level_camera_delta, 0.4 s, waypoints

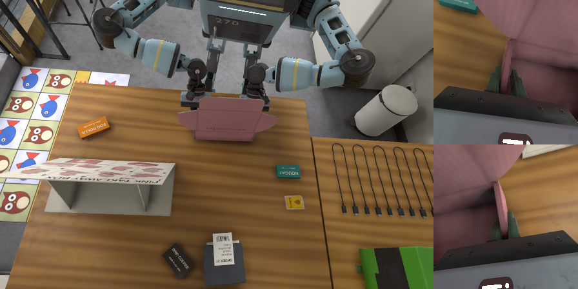R -18 853 476, 0 78 -63, -100 0 0, 9. L 203 852 472, -1 78 -63, -100 0 3, 22. Base. Camera 889, 7 91 41, 100 -8 0

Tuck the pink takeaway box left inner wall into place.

R437500507500517500491 L431500472500518500500 B500500500
